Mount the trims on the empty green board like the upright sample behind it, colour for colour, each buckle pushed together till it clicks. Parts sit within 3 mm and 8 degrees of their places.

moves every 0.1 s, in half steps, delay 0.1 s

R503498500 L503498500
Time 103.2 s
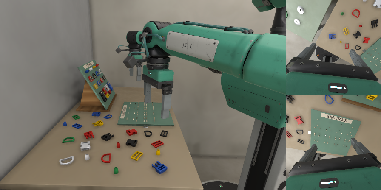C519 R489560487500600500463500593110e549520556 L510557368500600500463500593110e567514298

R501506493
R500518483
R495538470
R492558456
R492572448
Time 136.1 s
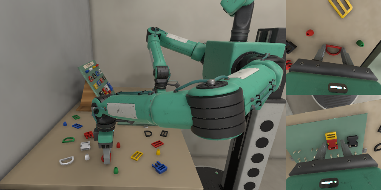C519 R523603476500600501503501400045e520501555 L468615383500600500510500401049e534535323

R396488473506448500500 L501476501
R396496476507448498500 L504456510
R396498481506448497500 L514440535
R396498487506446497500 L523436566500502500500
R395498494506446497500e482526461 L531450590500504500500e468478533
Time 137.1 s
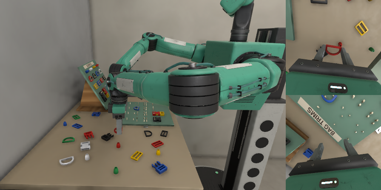C519 R466600470502599513583506445065e511511537 L477600412500600500506500400049e525529334

R398504535507446493500 L538500608500506500500e457502572
R400506535507450493500 L537500609e458504576
R409518532506458494500 L538504608500506500500e460506583
R423528529504470496500 L535508605
R452532518503484500500 L532516597501504501500
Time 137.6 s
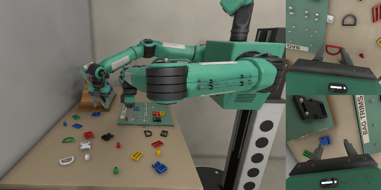C519 R439602478502598519599500487065e508522525 L487601440500600500501500400049e513529354

R478526509 L530522584501504501500
R493516504 L523526557
L513526529
L504516510
hold
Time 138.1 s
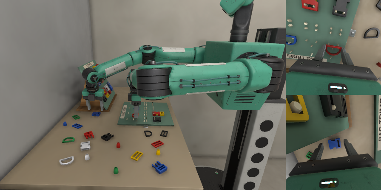C519 R432608481501598521600500494065e508529519 L493607459500600500498500400049e508534370

hold
hold
hold
R504510496 L503506497
R507524493 L503514497
R507528493 L504518498
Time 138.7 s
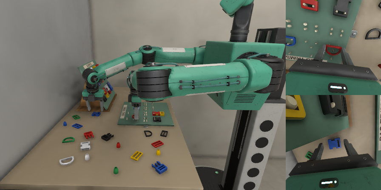C519 R432610480501598521600500494065e508530518 L493609459500600500498500400049e508535370

R504522498 L503516500
R503514500 L501512501e499504507
R504508501500498500500 L501510501
hold
hold
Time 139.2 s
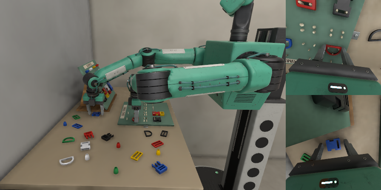C519 R433614480501598521600500495065e508533517 L493612459500600500498500400049e508536371

R501498501500500500460
R501498501500500500460 L501500499
R503498500500500500460
R503496500500500500460
R503496500500500500490
R503498500500500500490
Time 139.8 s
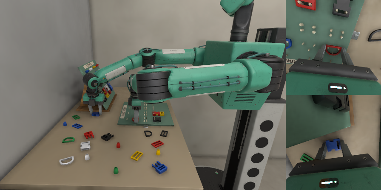C519 R433614480501598521600500495043e508534517 L493612459500600500498500400049e508537370

R503498500500500500490
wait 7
R504498501
hold
hold
hold
L503500500500500500510
